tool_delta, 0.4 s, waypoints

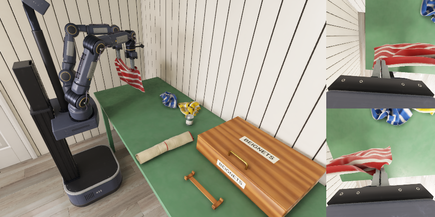R -232 463 1286, 0 100 0, 53 0 -85, 2. L -387 463 1535, 0 100 0, 53 0 -85, 2. Base. Camera 794, 0 55 84, 100 1 0

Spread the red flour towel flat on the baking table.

R441497502500499500498 L441496503500500500498 B500500500
